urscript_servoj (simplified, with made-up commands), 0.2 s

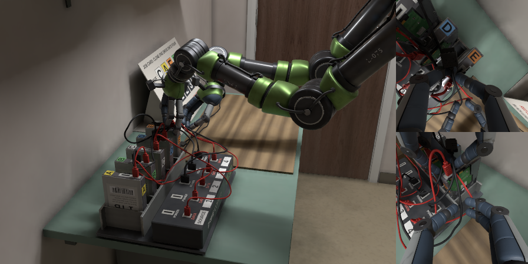R joints -4 26 72 59 -100 34, 672 -17 146, 45 56 -69, 78 -62 0, 12, tips 0 -15 146, 12 14 147, -12 14 147. L joints -15 32 76 15 -66 139, 727 44 173, 22 12 -97, 64 -77 5, 14, tips 0 -4 139, 12 -18 145, -12 -51 147. Torso joints 719. Base. Camera 318 1143 690, 25 -87 -43, -96 -26 -2
right: servoj([-0.0621, 0.4578, 1.2555, 1.0227, -1.7493, 0.5996])
right: rq_move(230)
right: set_thumb([0.000, -0.015, 0.146])
right: set_index([0.012, 0.014, 0.147])
right: set_middle([-0.012, 0.014, 0.147])
left: servoj([-0.2661, 0.5644, 1.3313, 0.2584, -1.1547, 2.4346])
left: rq_move(227)
left: set_thumb([0.000, -0.004, 0.139])
left: set_index([0.012, -0.018, 0.145])
left: set_middle([-0.012, -0.051, 0.147])
set_torso([0.719])
set_base([0.000, 0.000, 0.0000])

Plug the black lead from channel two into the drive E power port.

right: servoj([-0.0621, 0.4588, 1.2534, 1.0225, -1.7487, 0.5985])
right: rq_move(229)
right: set_thumb([0.000, -0.016, 0.146])
right: set_index([0.012, 0.015, 0.147])
left: servoj([-0.2658, 0.5649, 1.3298, 0.2589, -1.1539, 2.4344])
left: rq_move(229)
left: set_thumb([0.000, -0.004, 0.138])
left: set_index([0.012, -0.016, 0.147])
set_base([0.000, 0.000, 0.0002])
